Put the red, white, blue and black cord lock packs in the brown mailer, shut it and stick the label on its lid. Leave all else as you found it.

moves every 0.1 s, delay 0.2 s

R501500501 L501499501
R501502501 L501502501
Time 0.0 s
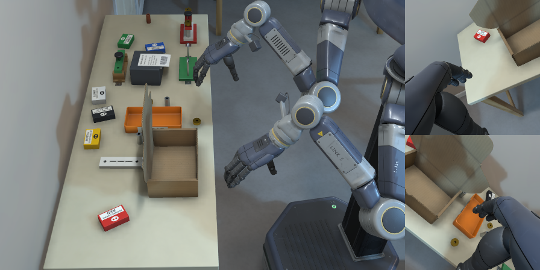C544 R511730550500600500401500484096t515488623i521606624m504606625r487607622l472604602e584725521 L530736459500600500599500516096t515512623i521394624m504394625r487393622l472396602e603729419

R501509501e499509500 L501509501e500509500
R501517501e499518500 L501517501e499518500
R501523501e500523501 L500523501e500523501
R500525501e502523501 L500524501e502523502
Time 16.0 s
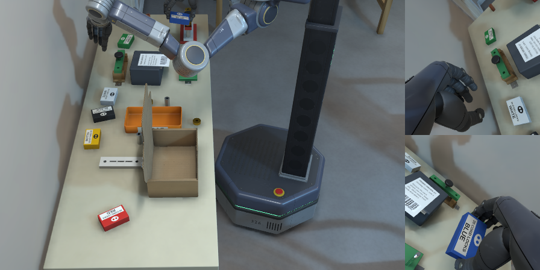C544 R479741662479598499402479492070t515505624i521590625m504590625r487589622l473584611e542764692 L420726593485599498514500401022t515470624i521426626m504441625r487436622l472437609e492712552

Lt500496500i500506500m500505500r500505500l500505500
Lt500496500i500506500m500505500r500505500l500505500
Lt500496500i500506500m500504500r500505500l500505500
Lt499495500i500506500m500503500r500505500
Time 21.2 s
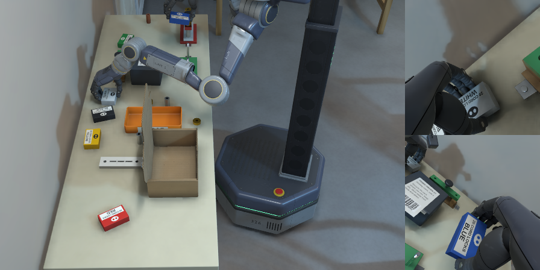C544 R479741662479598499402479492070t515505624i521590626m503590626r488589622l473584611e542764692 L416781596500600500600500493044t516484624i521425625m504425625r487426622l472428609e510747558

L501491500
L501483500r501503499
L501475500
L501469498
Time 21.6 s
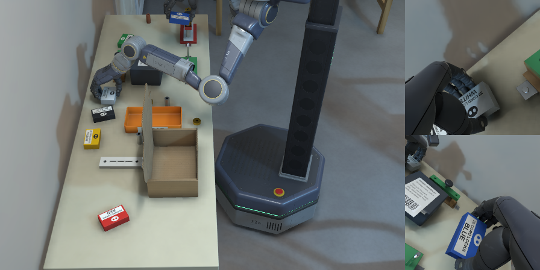C544 R479741662479598499402479492070t515505624i521590626m503590626r488589622l473584611e542764692 L416778596500600500600500493043t516484624i521426625m504426625r487427622l472429609e509746557

L502465490e493482489
L501462479
L501463469
L500464465
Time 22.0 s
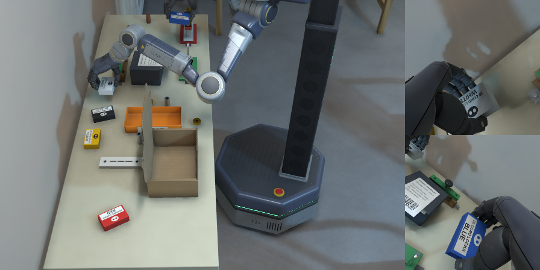C544 R479741662479598499402479492070t515505624i521590626m503590626r488589622l473584611e542764692 L416765593500600500600500493043t516484624i521426625m504426625r488427621l472429609e507742555

L500464463
L500464463
L501464463e500476486
L501464463
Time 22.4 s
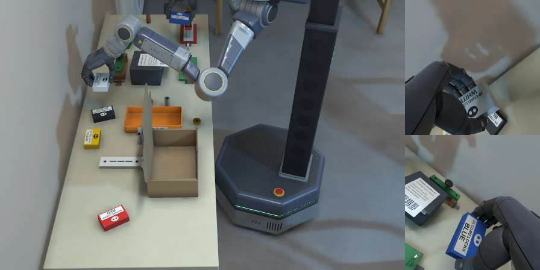C544 R479741662479598499402479492070t515505624i521590626m503590626r488589622l473584611e542764692 L416748575500600500600500493043t515484624i521426625m504426625r488427621l472429609e507731547

L501464462
L500465464
L500470469t498488499r500502500
L501477477
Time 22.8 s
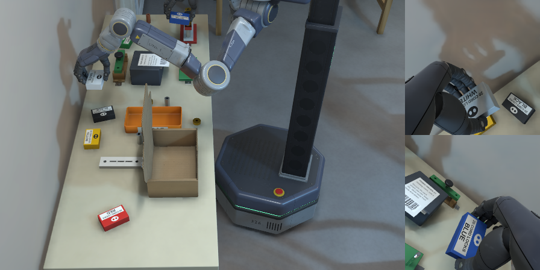C544 R479741662479598499402479492070t515505624i521590626m503590626r488589622l473584611e542764692 L415734560500600500600500493043t515484624i521426625m504426625r488427621l472429609e507723543

L501486488
hold
hold
hold
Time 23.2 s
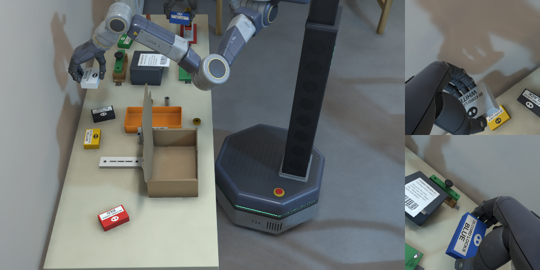C544 R479741662479598499402479492070t515505624i521590626m503590626r488589622l473585611e542764692 L415726552500600500600500493043t514484625i521426625m504426625r487426622l472429609e506716542

hold
L502499500
hold
L502499501
hold
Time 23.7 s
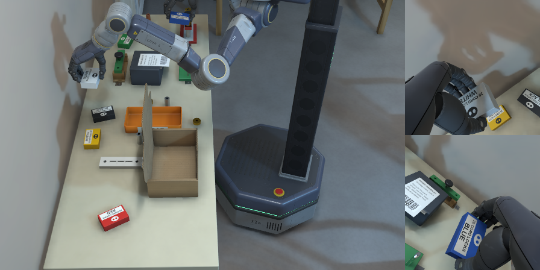C544 R479741662479598499402479492070t515505624i521590626m503590626r488589622l473585611e542764692 L415726552500600500600500493043t514484625i521426625m504426625r487426622l472429609e506716541

L501499501
Lt501487498i499506499m501503500
hold
B499504502
B497510504
B494518507
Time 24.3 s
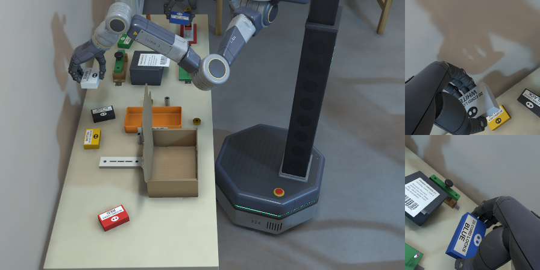C544 R479741662479598499402479492070t515505624i521590626m503590626r488589622l473585611e542764692 L415726552500600500600500493043t515484624i521426625m504426626r487426622l472429609e506717542

B491526510
B489533513
B487539516
B485544518
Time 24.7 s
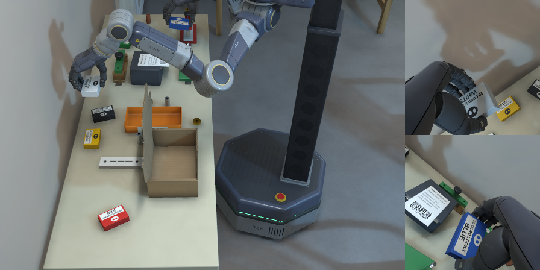C544 R479741647479598498403479489070t515505624i521590626m503590626r488589622l473585611e541764679 L418726535500600499600500496043t515484624i521426625m505426626r487426622l472429609e510717528

B483548520
B482552522
B481556523
B480559524
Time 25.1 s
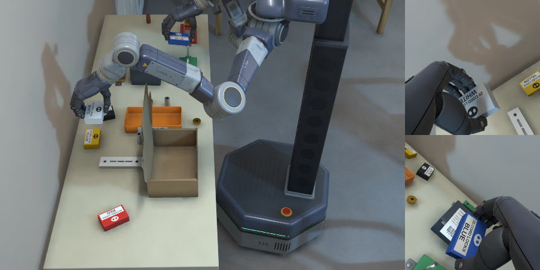C544 R480741619480598497404479483070t515505624i521590626m503590626r488589622l473585611e539764654 L426726503500600500600500502043t515484624i521426625m505426626r487426622l472429609e518717501

B479561525
B478561525
B479561525
Rt499513500m501496499r499498500l500501499 B479560525
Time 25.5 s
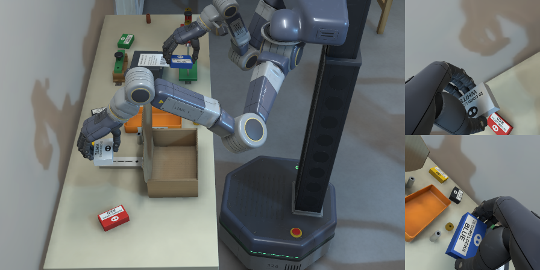C544 R483741583480598496405479476070t515505624i521590626m503590626r488589622l473585611e540764623 L438727464500600500600500509043t515484624i521426625m505426626r487426622l472429609e530717469

B480558524
B481555522
B483551521
B484546519
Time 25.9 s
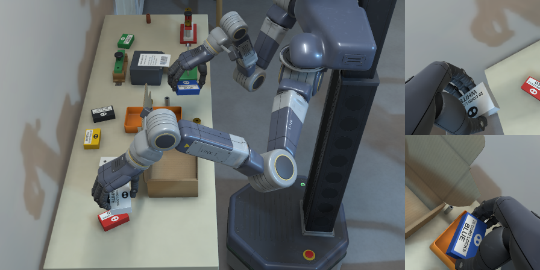C544 R489741553480598494407479470070t514505624i521590626m504590625r487589622l474583611e542764600 L452726431500600500599500516043t515484624i521426625m505426626r487426622l472429609e541717446

B486541517
B488535514
Rt501513500r501498500l499504498 B490529512
B493522509
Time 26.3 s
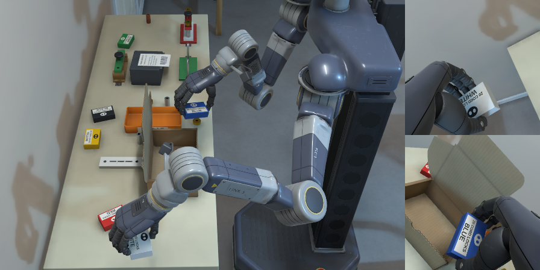C544 R495741527480598493409479465070t514505624i521590626m504590625r487588622l474582611e546764576 L465726403500600500598500521043t515484624i521426625m505426626r487426622l472429609e553717422

B495515506
B498508503
hold
hold
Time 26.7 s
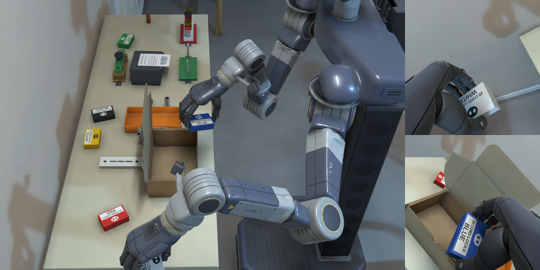C544 R498741515481598493410479463070t515505624i521590626m504590625r487588621l474583611e548764564 L471726391500600500597500524043t515484624i521426625m505426626r487426622l472429609e560716409

hold
hold
hold
Rt502513500m499496500
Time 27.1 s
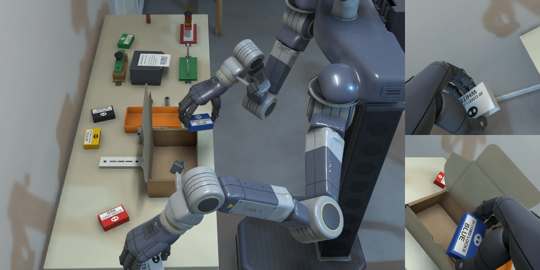C544 R498741516481598493410479463070t515505624i521590626m504590625r487588621l474583611e548764564 L470726392500600499597500524043t515484624i521426625m505426626r487426622l472429609e560716409

hold
hold
R494505501500504498500
R487511501501508496500
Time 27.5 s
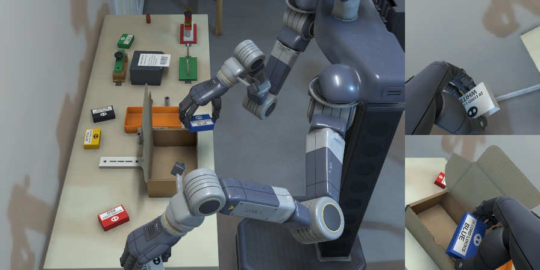C544 R498741516481598493410479463070t516505624i521590626m503590625r487588622l474583611e548764564 L471726391500600500597500524043t515484624i521426625m505426626r487426622l472429609e560717409

R481517501501512494500
R477520501501515492500
R476521501501516492500
R476521501501515492500t499513500l499503498
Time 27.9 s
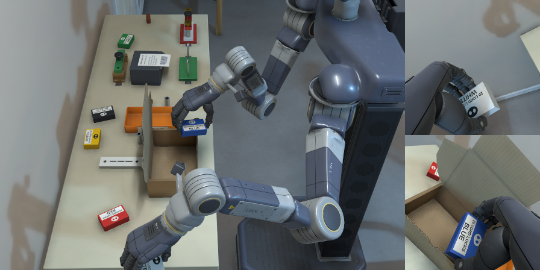C544 R490749516489599497403489478070t516505624i521590626m503590625r487588622l474583611e547763562 L471726391500600500597500524043t515484624i521426625m505426626r487426622l472429609e560717409

R480518501501512493500
R485513501501510496500
R492507501500506498500
hold
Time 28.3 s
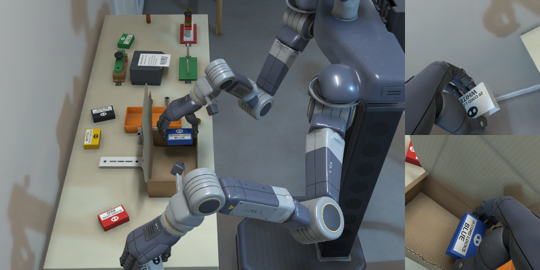C544 R482756516499600500400499496070t515505624i521590626m503590625r487588622l474583611e544760560 L471726391500600500597500524043t515484624i521426625m505426626r487426622l472429609e560717409

Lt500488498i501507499m499503499r501503499
hold
hold
hold
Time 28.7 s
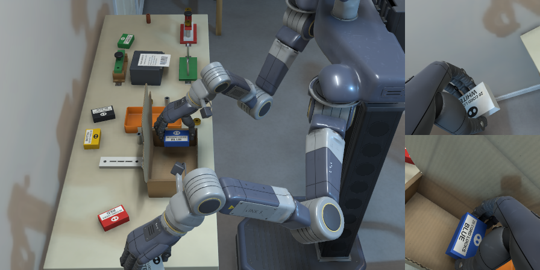C544 R480757516500600499400500499070t515505624i521590626m503590625r487588622l474583611e543760560 L471726391500600500597500524043t515484624i522426625m504426625r488426622l472429609e560717409

R500507502
R499515503
R498521503
R497525503
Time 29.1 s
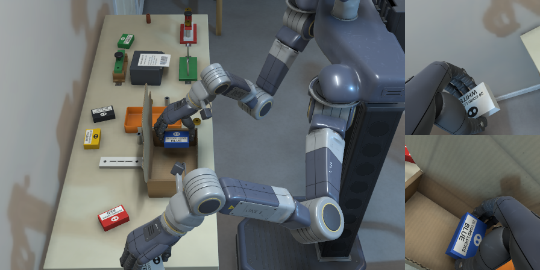C544 R480760516500600500400500499070t515505624i521590626m503590625r487588622l474583611e544760560 L471726391500600500597500524043t515484624i522426625m504426625r488427621l472429609e560717409

R497526503
R499524503
R500522502
R501519501
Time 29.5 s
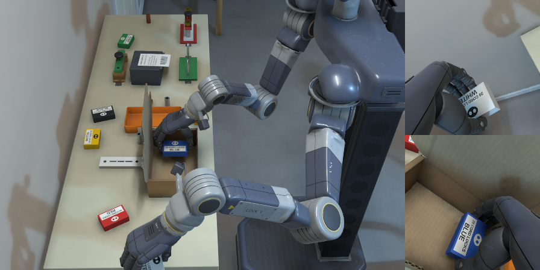C544 R479772517500600500400500499070t515505624i521590626m503590625r487588622l473583611e549765565 L471726391500600500597500524043t515484624i522426625m504426625r488427621l472429609e560717409

R501515501
R501511501
R501506501
R501502501
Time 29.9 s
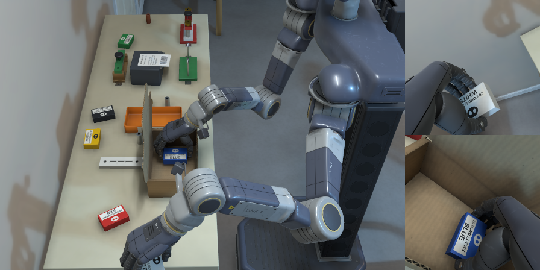C544 R478779517500600499400500499070t515505624i521590626m503590625r487588622l473583611e552767567 L471726391500600500597500524043t515484624i522426625m504426625r488427621l472429609e560717409

hold
hold
Rt500510500i500494500m500497500r501499500l500500499 L503502513500501500500
R501498501t500503500i500498500m500499500l500501500 L504506527
Rt500499500i500501500m500501500r500501500 L505510539500502500500
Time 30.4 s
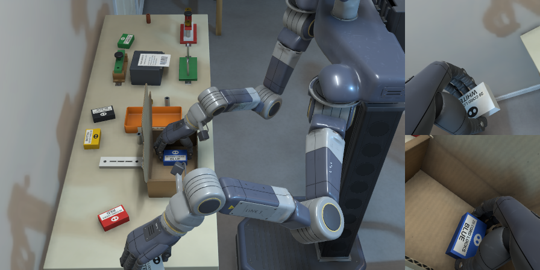C544 R478780517500600500400500499070t515505624i521590626m503590625r487588622l473583611e553767567 L471726392500600500597500524043t515484624i522426625m504426625r488427621l472429609e561717410

R501497501t500498500i500502500m500502500r500502500l499504499 L506512546500503500500
R501491501t500497500i500504500m500504500r500504500l500504499 L507513549500503500500e504516505
R501483501t500496500i500504500m500505500r500505500l500505499 L507513549500503500500e503514505
R501474501t500488500i500510500m500511500r500511500l500511496 L507513549500503500500e500514506
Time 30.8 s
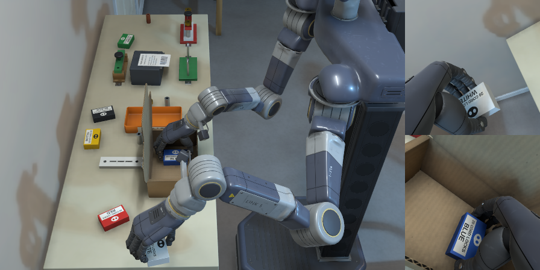C544 R478779517500600500400500499074t515503624i522592626m503592625r487589622l473583611e552766567 L473731409500600500598500520043t515484624i522426625m504426625r488427621l472429609e563725412

R501467500t500487499i499509500m500512500r500513500l499514495 L506513549501503500500e496514507
R504465499i499508498 L506512549501503500500e494512507
R508466501t500496499i500504499r500507500l498512494 L506513549500503499500e492511508
R511473514501499500500i500504499l499508496 L507513549500503500500e491510508
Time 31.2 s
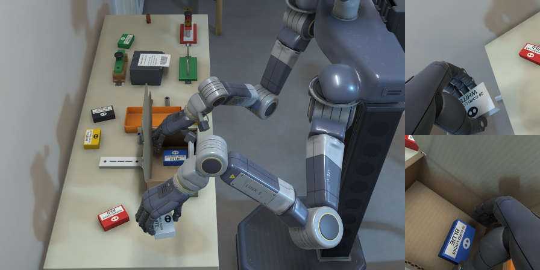C544 R479769517500600499400500499095t515492624i522602626m503602625r487600622l474591608e548764564 L475737427499600500599501517043t515484624i522426625m504426625r488427621l472429609e563730414

R512483529501498500500 L507512550500503500500
R509494542500497500500 L507512549500504500500t501487499i499506499r499502500
R506502549500496500500m501500500l500502499 L506512549500504500500
R505506551500496500500 L506513549500503499500e483506511
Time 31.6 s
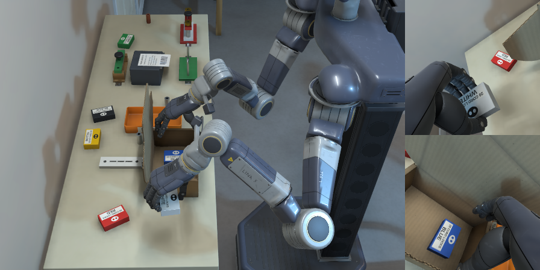C544 R483757525499600500400499497096t515488623i521605624m503606625r487607622l472603603e547764565 L478744451500600499599500511043t515484624i522426625m504426625r488427621l472429609e557736418

R504506551500497500500 L506513549501503500500e482505512
R502506551500497500500 L507513549501503500500e480506514
R498506550500496500500 L507513549500503500500e477506517
R485506545500496499500 L506513549500503500500e475504519
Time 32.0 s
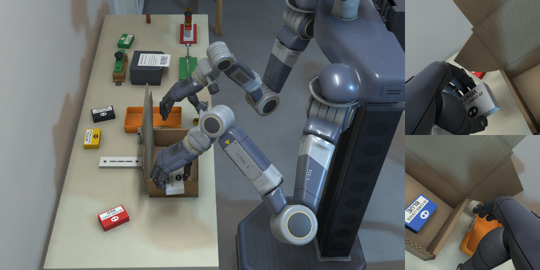C544 R484759544499600500400499492096t515488623i521606624m504606625r487607622l472604602e552768573 L480749470500600500600500507043t515484625i521426625m504426625r487427622l472429609e552738422

R471506537500496500500 L506513547500503500500e475504520
R460505523500496500500 L505511540500503500500e479503519
R454504511500496500500 L504508531e484502516
R451504505501496501500 L503504517
